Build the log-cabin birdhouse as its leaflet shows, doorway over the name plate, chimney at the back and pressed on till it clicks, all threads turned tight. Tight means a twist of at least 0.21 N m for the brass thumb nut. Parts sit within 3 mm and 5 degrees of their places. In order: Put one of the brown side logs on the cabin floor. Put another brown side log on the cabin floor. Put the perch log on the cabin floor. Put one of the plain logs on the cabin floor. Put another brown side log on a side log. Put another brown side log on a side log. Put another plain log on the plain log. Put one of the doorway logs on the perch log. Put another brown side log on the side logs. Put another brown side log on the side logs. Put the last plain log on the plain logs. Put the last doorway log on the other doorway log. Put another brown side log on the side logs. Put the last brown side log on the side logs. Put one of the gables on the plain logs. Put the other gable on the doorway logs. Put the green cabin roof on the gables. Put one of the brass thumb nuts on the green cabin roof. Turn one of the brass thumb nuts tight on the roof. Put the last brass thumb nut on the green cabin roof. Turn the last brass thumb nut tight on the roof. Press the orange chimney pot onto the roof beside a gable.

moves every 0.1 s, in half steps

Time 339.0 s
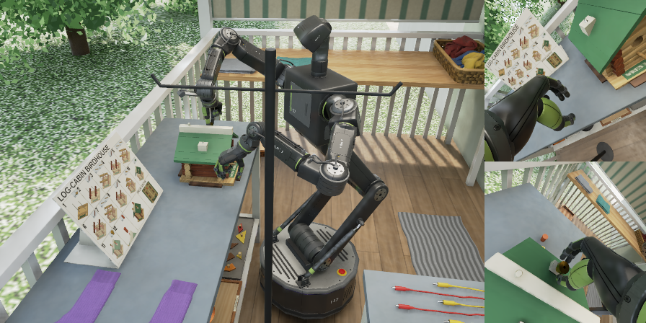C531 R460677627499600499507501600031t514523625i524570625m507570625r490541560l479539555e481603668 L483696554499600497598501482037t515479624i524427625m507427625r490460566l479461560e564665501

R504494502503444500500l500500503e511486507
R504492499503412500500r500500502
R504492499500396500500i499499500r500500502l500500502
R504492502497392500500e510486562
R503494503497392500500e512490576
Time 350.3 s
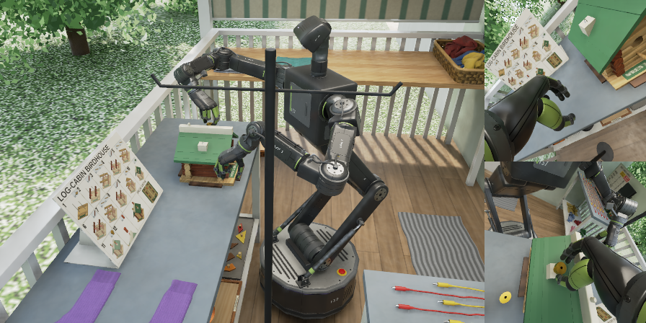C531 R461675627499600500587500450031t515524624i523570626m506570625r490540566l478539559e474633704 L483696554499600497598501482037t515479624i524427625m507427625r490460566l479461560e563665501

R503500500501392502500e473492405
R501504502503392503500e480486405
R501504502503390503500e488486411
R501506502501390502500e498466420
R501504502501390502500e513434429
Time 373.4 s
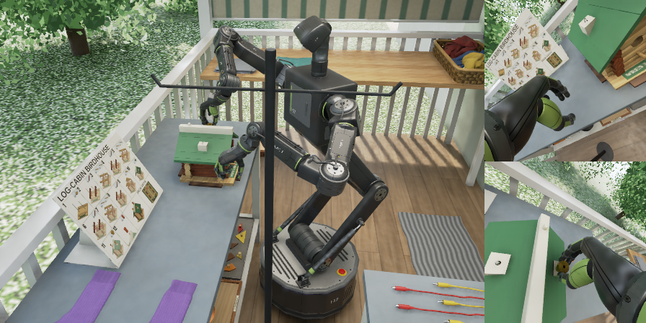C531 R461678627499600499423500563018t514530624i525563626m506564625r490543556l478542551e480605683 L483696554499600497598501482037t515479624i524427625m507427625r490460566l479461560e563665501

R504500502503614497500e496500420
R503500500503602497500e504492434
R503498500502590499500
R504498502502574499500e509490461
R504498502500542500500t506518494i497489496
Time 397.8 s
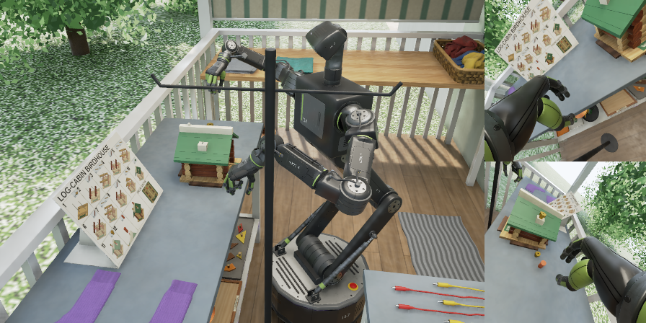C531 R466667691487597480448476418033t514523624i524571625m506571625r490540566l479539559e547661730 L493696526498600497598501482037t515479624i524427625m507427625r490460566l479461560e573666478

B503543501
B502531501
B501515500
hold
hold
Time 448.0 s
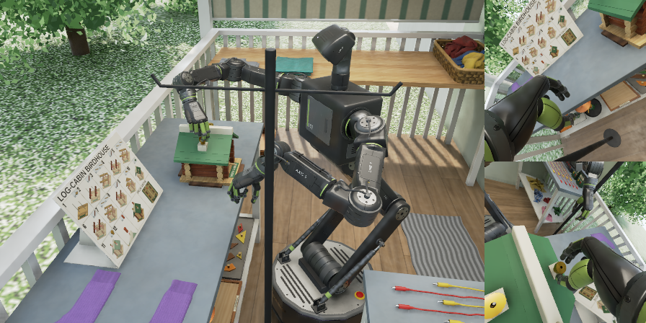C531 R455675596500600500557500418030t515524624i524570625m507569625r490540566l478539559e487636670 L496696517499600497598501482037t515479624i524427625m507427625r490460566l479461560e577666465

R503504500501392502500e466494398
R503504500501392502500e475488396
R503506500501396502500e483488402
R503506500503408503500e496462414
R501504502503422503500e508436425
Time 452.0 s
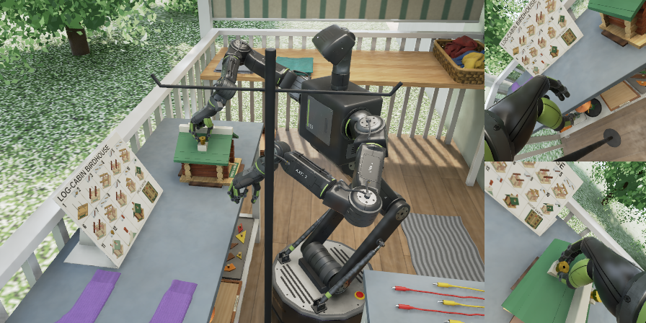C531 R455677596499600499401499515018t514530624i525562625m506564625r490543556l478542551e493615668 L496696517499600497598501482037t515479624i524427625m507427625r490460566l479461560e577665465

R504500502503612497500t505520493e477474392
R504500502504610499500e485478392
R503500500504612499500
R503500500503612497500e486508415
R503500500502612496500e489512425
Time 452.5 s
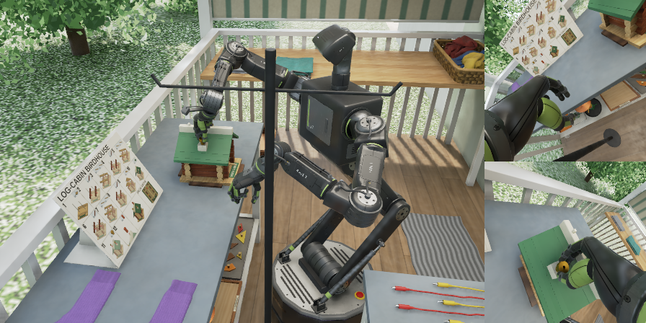C531 R455677596498600500473500596018t515530624i525562625m506564625r490543556l478542551e488612639 L496696517498600497598501482037t515479624i524427625m507427625r490460566l479461560e577665465

R501500502500608497500e496508436
R503500500502596499500
R503498500502558499500
R503500500499520498500
R503500500499504498500
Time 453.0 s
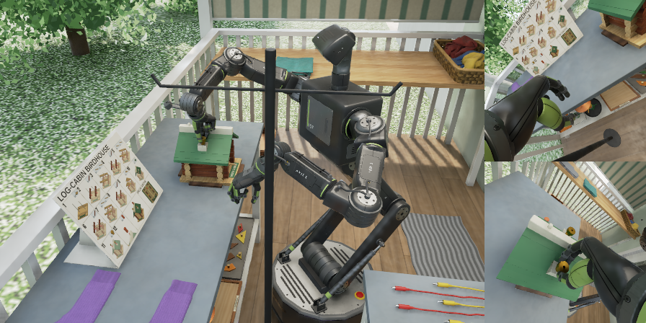C531 R455678596498600501529500596018t515530624i525562625m506564625r490543556l478542551e487614633 L496696517499600497598501482037t515479624i524427625m507427625r490460566l479461560e577666465

hold
Rt504517495i497490497m500492497
Rt503510497i498493498m500495498
Rt501503499i499498499m500498499
Rt499499500i501501500m500501500
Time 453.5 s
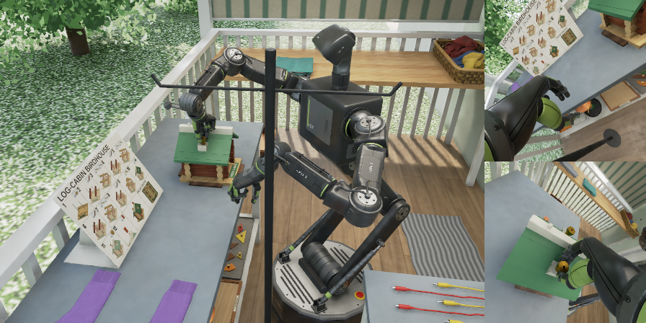C531 R455678596499600500529500596019t516529624i524563626m506565625r490543556l478542551e487614633 L496696517499600497598501482037t515479624i524427625m507427625r490460566l479461560e577666465

Rt499497500i501503500m500503500
Rt500495500i500504500m500505500
Rt500495500i499507500m500505500r500498504l501498502
Rt500497500m500503500r500499504l500499503
Ri499502500m500501500r500498507l501498506
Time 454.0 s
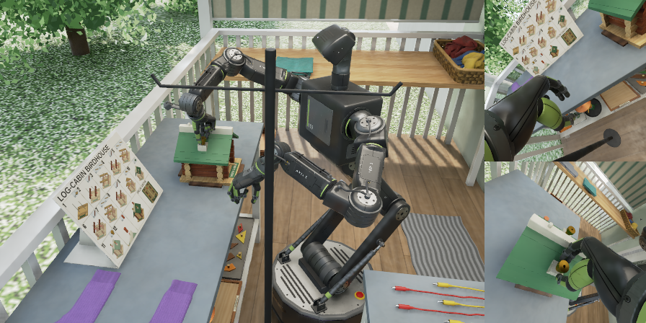C531 R455678596499600500529500596032t515524624i524570626m506571625r490541559l478540553e487614633 L496696517499600497598501482037t515479624i524427625m507427625r490460566l479461560e577666465

R503496503500492500500m500499500
R501496504500456500500r500500504l500500503
R500496503498418501500r500500502l500500502e512474527
R501494502498396501500r500500502l500500502
R503490503500388500500
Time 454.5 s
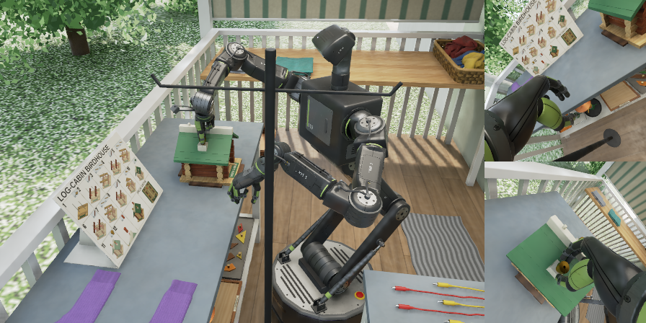C531 R455677596499600500465500594031t515523624i524570626m506570625r490541565l479539559e490609643 L496696517499600497598501482037t515479624i524427625m507427625r490460566l479461560e577666465

R504492502499386498500r500500501e516480572
R504494502499386498500e518488584
R503494500498386501500
R503496500497388500500
R503498503497388500500e525536610
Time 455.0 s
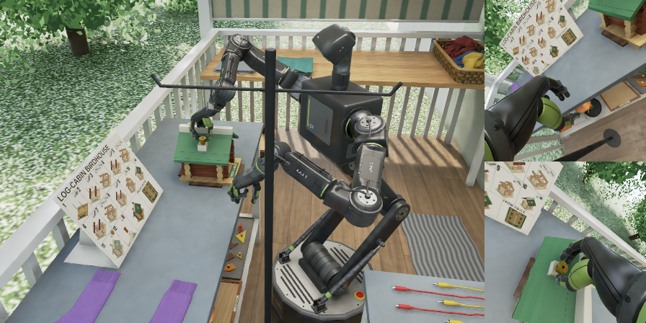C531 R455676596500600501403500523031t515523624i524570626m506570625r490541566l479539559e494610664 L496696517498600497598501482037t515479624i524427625m507427625r490460566l479461560e577665465

R503498503497388503500
R503496500497396503500
R501496502497408500500e520544561
R498498501497416500500
R498498501497420500500
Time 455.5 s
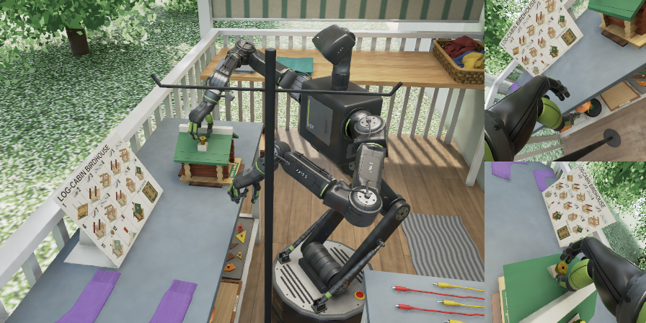C531 R455676596499600501424500434031t515523624i524570626m506570625r490541566l479539559e499622684 L496696517499600497598501482037t515479624i524427625m507427625r490460566l479461560e577666465

R498496501498422501500e493550516
R498496501498422501500e484556506
R500500503500418500500e475554489
R501498502500410500500e466548469
R501498502500400500500
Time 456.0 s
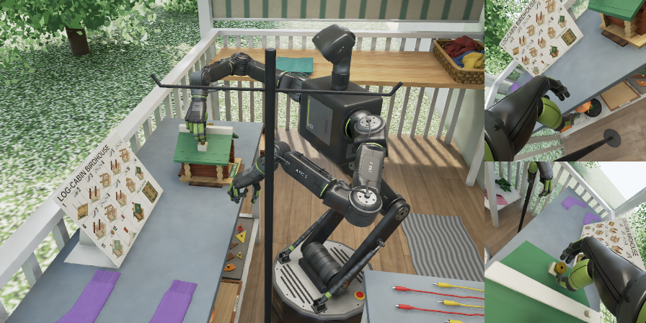C531 R455676596500600501493501400031t515523624i524570626m506570625r490541566l479539559e494635683 L496696517499600497598501482037t515479624i524427625m507427625r490460566l479461560e577666465

R500498500498392501500
R502500499498388501500
R503502497500384500500e455502397
R504504499501384502500e463488390
R503504500501384502500
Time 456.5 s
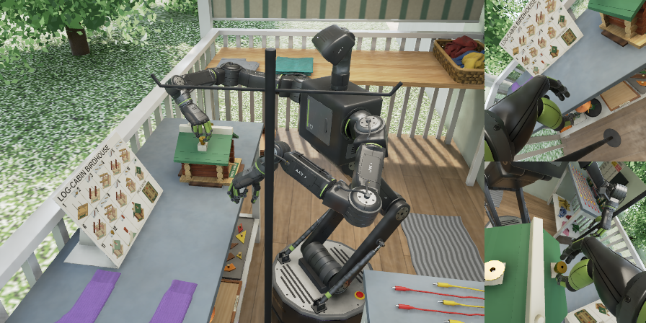C531 R455677596500600499584500446031t515523624i524570626m506570625r490541566l479539559e483638660 L496696517499600497598501482037t515479624i524427625m507427625r490460566l479461560e577666465

R503504500501394502500e482488400
R503504500503412503500e494458419
R501502502503428503500e509432433
R501500504501454502500e510448453
R501498504501482502500
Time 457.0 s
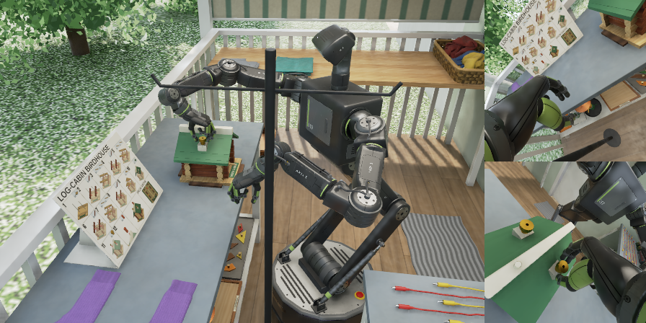C531 R455678596500600500598500518031t515523624i524570626m506570625r490541566l479539559e482627641 L496696517499600497598501482037t515479624i524427625m507427625r490460566l479461560e577666465

hold
hold
R501498502t500501500i500497500m500498500
Rt500511500i500494500m500495500
hold
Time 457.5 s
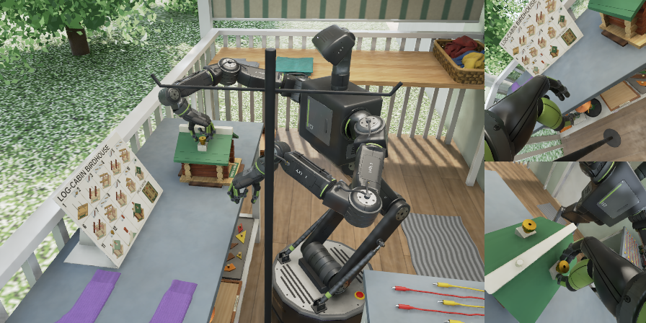C531 R455678596499600500598500519026t515526624i524567626m506568625r490541566l479539559e482627641 L496696517499600497598501482037t515479624i524427625m507427625r490460566l479461560e577666465

Rt500504500i500494500m500495500
Ri500498500m500499500
Rt501508497i499495498m500496498r500500499l500500499
Rt502517495i499492497m500493497r500500497l500500497
Rt502521493i498490496m500491496l501500497
Ri498490497r500500497
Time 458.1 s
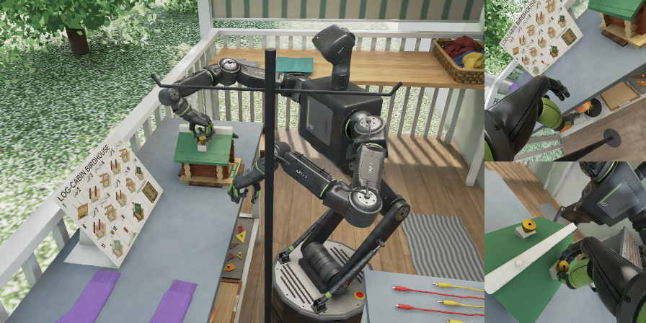C531 R455678596499600500598501519019t515530624i524564625m506564625r490541562l479540556e482627641 L496696517499600497598501482037t515479624i524427625m507427625r490460566l479461560e577666465

Rr500500497l501501498
Ri499489497l500500498
R501498502500530500500r500500497l500500498
R501498502500572500500l500500498e503500547
R503496503500598500500r500501497l500501498
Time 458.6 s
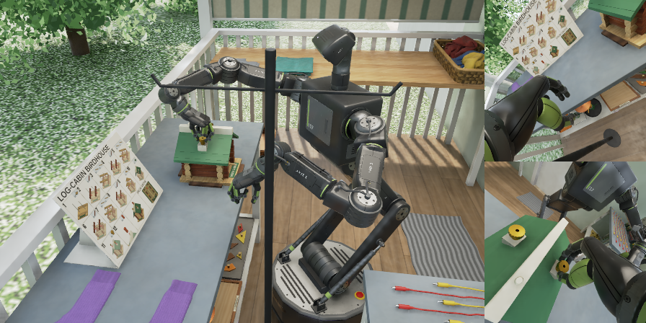C531 R455678596499600501599501484019t515530624i525564625m506564625r490540559l479540553e482627645 L496696517498600497598501482037t515479624i524427625m507427625r490460566l479461560e577665465

R503498503500608500500
R503498500500612500500e522518607
R503496500498610501500t503519494r500501498l500501498
R503496500498612501500
R503496500498612501500
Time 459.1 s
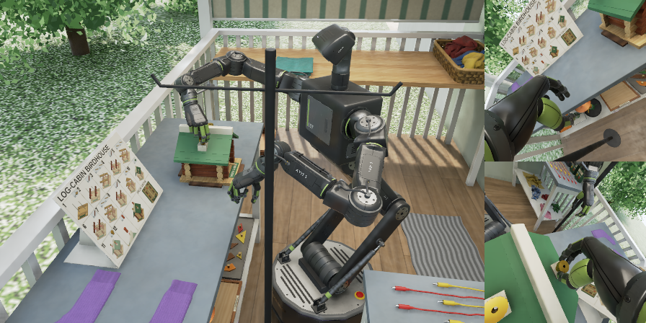C531 R455678596499600502535502406019t514530624i525564625m506564625r490542556l478542551e490629673 L496696517499600497598501482037t515479624i524427625m507427625r490460566l479461560e577665465

R502496499497604500500e545480566
R502496499497596500500
R503496497499586498500
R503496497499578498500e520488520
R503496497500574500500e511494509
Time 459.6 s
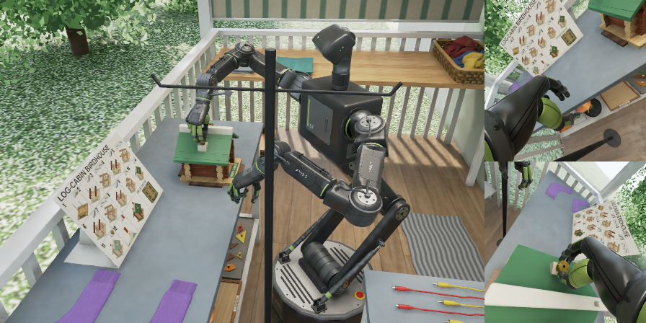C531 R455678597500600500454500411019t513530624i525564625m506564625r490542556l478542551e499623685 L496696517499600497598501482037t515479624i524427625m507427625r490460566l479461560e577665465

R503498497502574499500t505520494r499501500e502494499
R503498497502578499500e491496486
R503498497503584500500
R503500497504592499500
R502500499503600497500t507520494
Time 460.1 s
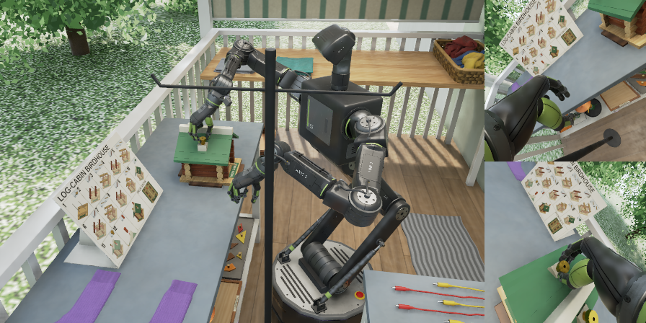C531 R455678596500600500404500471019t512530624i525563625m506565625r490543556l478542551e497619680 L496696517499600497598501482037t515479624i524427625m507427625r490460566l479461560e577666465

R501500502503608500500e472452408
R500500503504612499500
R501500504504614499500e475466390
R501500504503614500500t506519494i498493498m499489496
R502500506503612500500
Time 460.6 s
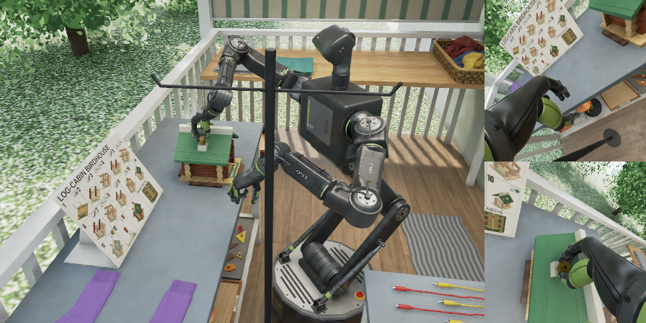C531 R455678595499600500427499568018t513531624i524560625m507567625r490543556l478542551e491610654 L496696517499600497598501483037t515479624i524427625m507427625r490460566l479461560e577666465

R504500507502608499500e485506416
R504500507502588499500t510519494e490508435
R505500506502548499500
R505500506t513519494
hold
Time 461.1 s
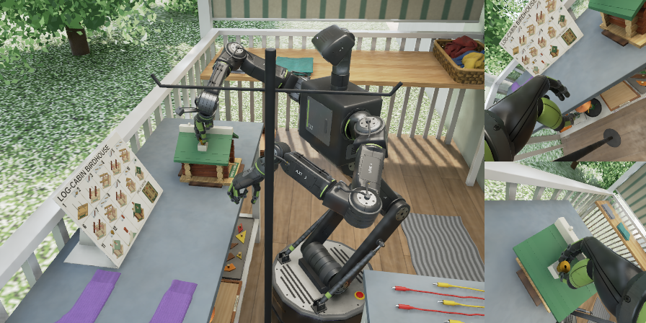C531 R455678595499600501469499595017t511531624i525561625m506566625r490543556l478542551e489611641 L496696517499600497598501482037t515479624i524427625m507427625r490460566l479461560e577666465

hold
Rt509512497i498496499m500493498
Rt501502500i500499500m500499500
Rt500498500i500502500m500502500
Rt500496500i500504500m500504500
Rt501495500i500506500m500506500r500499501l500499501
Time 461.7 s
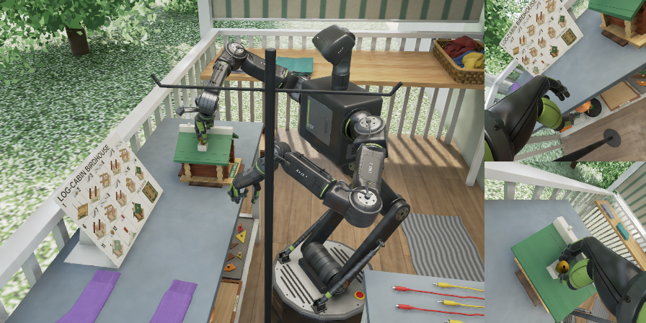C531 R455678596499600501470499595024t510527624i526565625m506569626r490543556l478542551e489611641 L496696517498600497598501482037t515479624i524427625m507427625r490460566l479461560e577666465

Rt503495500i499507500m500502500r500497503
Rt504497500i498505500r500498506l501498505
Ri498502500r500499504l501499504
R500496500500484500500r500500503
R499492498498448501500r500500502l501499503
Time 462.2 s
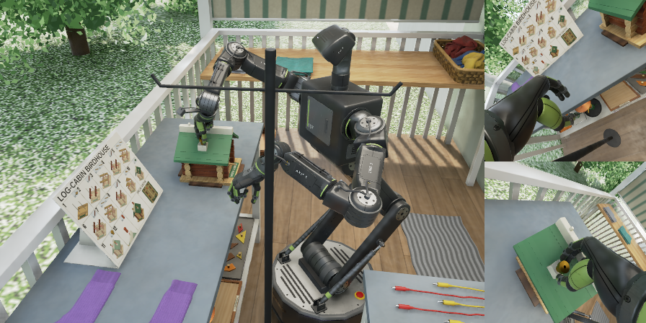C531 R455678596500600501460499592031t514524624i524570625m506570625r490540562l478540555e489611641 L496696517499600497598501482037t515479624i524427625m507427625r490460566l479461560e577666465

R500488500497416500500
R501486502497398500500r500500502l501499503e516490578
R503490503497394500500r500500502l500500502e519498588
R504494502498394501500r500500502e519516597
R504498502498392501500r500500502
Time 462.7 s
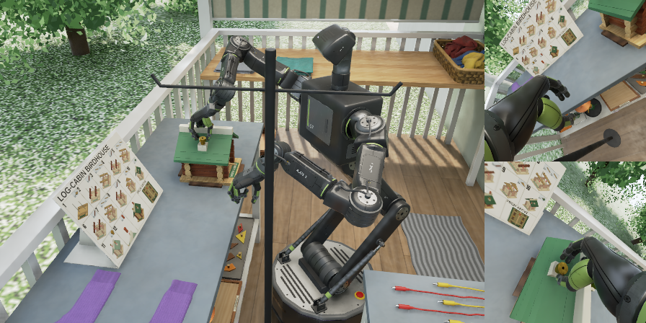C531 R455676596500600501402499519031t514524624i524570625m506570625r490540565l479539559e493611663 L496696517498600497598501482037t515479624i524427625m507427625r490460566l479461560e577665465

R503498500497392500500e525542602
R503498500497396500500
R503496500496402501500
R501496502496410501500e518542553
R500496503498416501500
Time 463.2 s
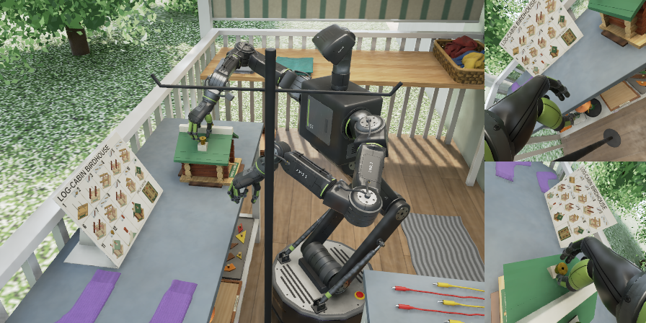C531 R455676596499600501427500432031t514524624i524570625m506570625r490540566l479539559e499623684 L496696517499600497598501482037t515479624i524427625m507427625r490460566l479461560e577666465

R501498502498420501500
R501502502497422500500
R500504503497420500500
R500506503498416501500e476524478
R501506502498424501500
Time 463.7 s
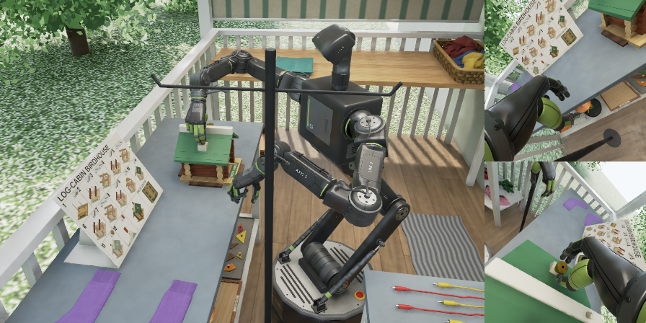C531 R455677596500600500494500400031t514524624i524570625m506570625r490540566l479539559e496631684 L496696517499600497598501482037t515479624i524427625m507427625r490460566l479461560e577666465

R502502499498456501500
hold
hold
R504498502500500500500
R503498500
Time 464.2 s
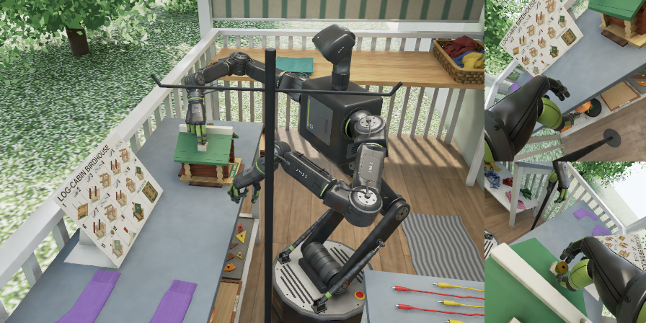C531 R455678596500600500507500400031t514524624i524570625m506570625r490540566l479539559e494632682 L496696517498600497598501482037t515479624i524427625m507427625r490460566l479461560e577665465

Rt501507500i500491500m500495500
R503500500501500502500t501510501i500490500
Ri500494500m500494500
Rt500498500m500494500
R503500500t500505498i499496499m500498499
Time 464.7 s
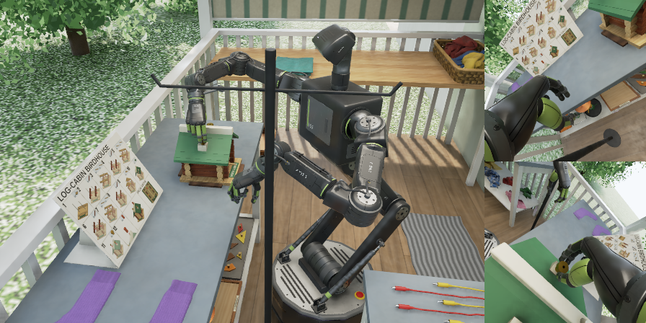C531 R455678596499600500507500400022t515527625i524564626m506565626r490540566l479539559e494632682 L496696517499600497598501482037t515479624i524427625m507427625r490460566l479461560e577666465

Rt502521493i498488497m500492496r500500498l500501499
R501500502500508500500t503532488i497484495m499488494r500500497l501500497
R503498500500534500500t503533487i497484494m499487494l501501497
R503498500501558502500t504533487m499486494r500500497e521482522
R502498499500568500500t506532487r500500497l501500498
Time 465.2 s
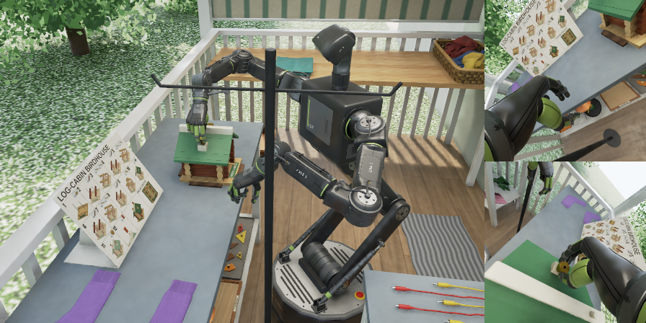C531 R456678597499600501476501403017t510531624i524561625m506565625r490540562l479540556e497630685 L496696517499600497598501482037t515479624i524427625m507427625r490460566l479461560e577666465

R500498500500572500500t509533486i497484494m500484493l500500498
R500498500500572500500t512533486r500500497l500500498
R498498501500562500500t515532487i497486495l500500498e507470496
R498498501500536500500t519529489i497489496r500501497l500501498
Rt522526490i497492496m498486494l500501498
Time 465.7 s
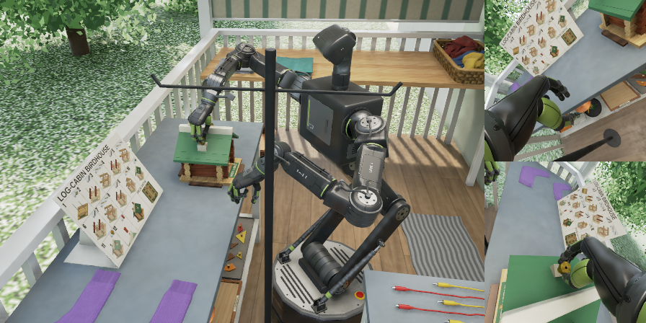C531 R456678596499600500434499425013t502532623i525557624m508565625r490540558l479540553e499625686 L496696517499600497598501482037t515479624i524427625m507427625r490460566l479461560e577666465

Rt524524492i497494497m498487495r500501498
Rt522521494i497495498m498488496r500501499l500501499
Rt514514497i498496499m499492497
Rt502504499i499498499m500497499r500500501
Rt498499500i500500499m501501500l500499501
Rt499497500i500503500m501503500
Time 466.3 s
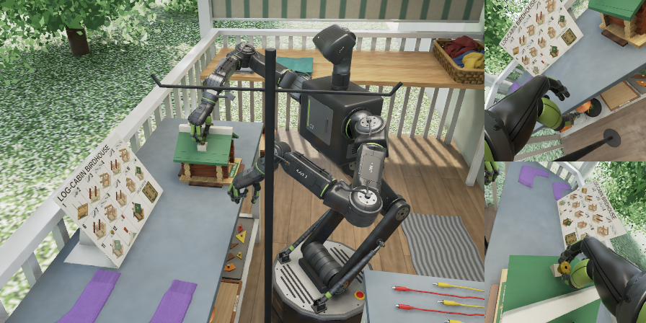C531 R455678596499600500434499425017t502530623i526559625m507567626r490541558l478541552e499625686 L496696517499600497598501482037t515479624i524427625m507427625r490460566l479461560e577666465

Rt501493500i500507500m500506500
Rt508492500i500510500r500498503l501499504
Rt509495501i498509500m499500500
Rt509499501i498504501r500500505l500500502
R503496500500492500500l500500502
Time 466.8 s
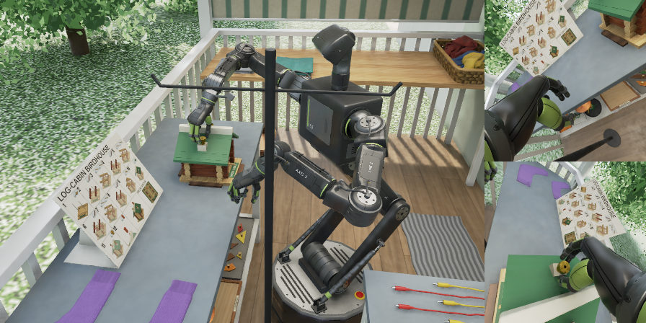C531 R455678596499600501433500426032t511523624i524571625m507570626r490539561l479540556e499624686 L496696517499600497598501482037t515479624i524427625m507427625r490460566l479461560e577666465

R504496499500464500500t503501501r500501503
R503498500500436500500r500500502
R500498500501422502500t501500500r500500502l500500502e482548497
R498498501500416503500t501500500
R500500503500410500500
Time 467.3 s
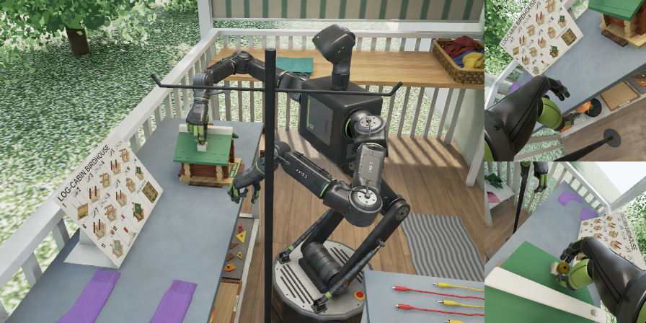C531 R455678596499600501485501401031t514524624i524570626m506570626r490540565l478539558e496633685 L496696517499600497598501483037t515479624i524427625m507427625r490460566l479461560e577666465

R500496500500412500500l501500501
R502496499498444501500
hold
R504498502
hold
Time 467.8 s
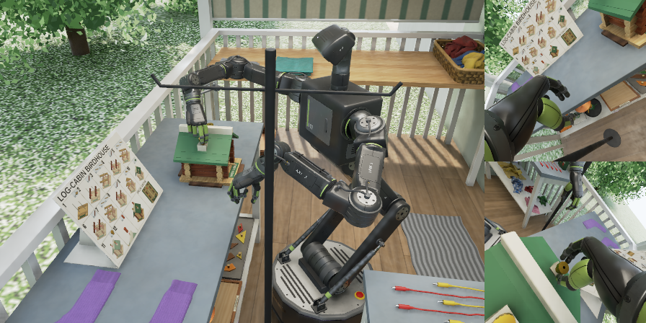C531 R455678596499600500527501404031t515524625i524570626m506570626r490540566l479539559e491635679 L496696517499600497598501482037t515479624i524427625m507427625r490460566l479461560e577666465

Rt500506500i500494500m500494500
hold
Rt500506500i500494500m500494500
Rt500502499i500499499m500499499
Rt502519494i499491497m499491496r500500499l500500499
Rt504534486i498484494m499484492r500500497l500500497
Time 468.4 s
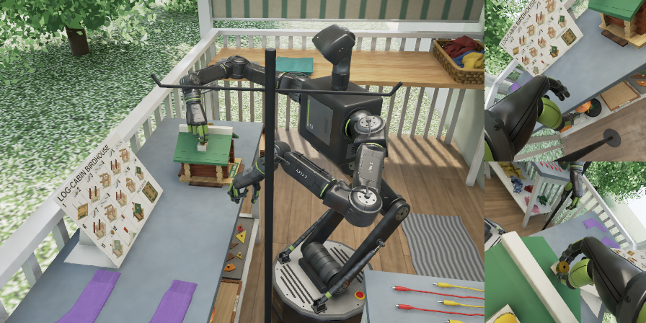C531 R455678597499600501526501404019t515529624i524563625m506564625r490540565l479539559e491635679 L496696517499600497598501482037t515479624i524427625m507427625r490460566l479461560e577666465

Rt505543479i497479492m499479490
Rt503534485i497484494m500483492r500500497
R502496499500506500500t502531487i497486495m500485493r500500497l501501498
R502496499500530500500t503535484i497484494m499483492l501501498
R502498499500556500500t503538481i498482493m498481491r500500497l500501498
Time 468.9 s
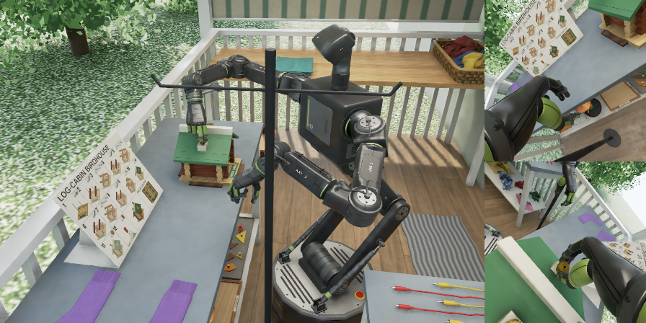C531 R455678597499600501511501401017t514530624i523561625m507564625r491540561l479540555e492635681 L496696517499600497598501482037t515479624i524427625m507427625r490460566l479461560e577666465

R502498499500568500500t504533485i498485494m498483492r500500497l500500498
R499498498500574500500t507536483i497485494m499481491l500500498e524482529
R499498498498574501500i497487495m499479490r499501498l500500498
R497496500498564501500t513534484i497489495m498479490l500501498
R496496501498538501500t516533486i498491497r500501499
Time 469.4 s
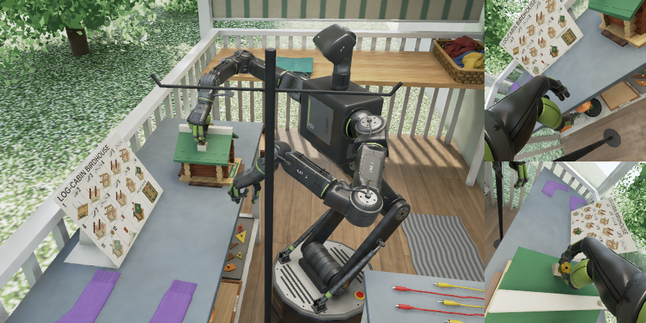C531 R456678596499600500451500413014t504532622i523557623m506566625r490541557l478541551e498632687 L496696517499600497598501482037t515479624i524427625m507427625r490460566l479461560e577666465

Rt519530487i498494497m497481492r500501499l500501499
R494496502500506500500t520529488i498494498m500480491
Rt521528489m500481492r500501499
R496496501501502502500r500501499
Rt515520494i498495498m499486495
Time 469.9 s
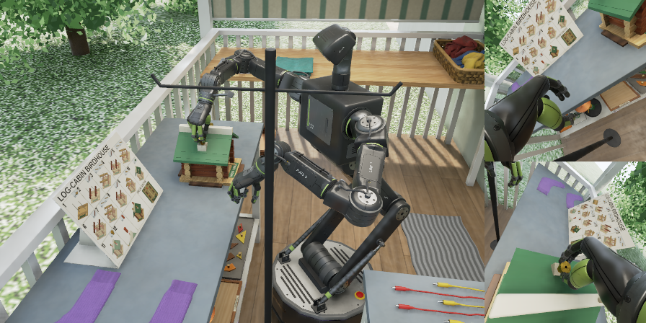C531 R456678596499600500450500413015t507532623i524559624m505566626r490542556l478542551e498632687 L496696517499600497598501482037t515479624i524427625m507427625r490460566l479461560e577666465

Rt503506499i499498500m501496499
Rt498499500i500501500m501501500r500499501
Rt499497500i500503500m501503500
Rt500495499i500506499m500505499l500500501
Rt505487500i501515500m500512499r500499502l500499501
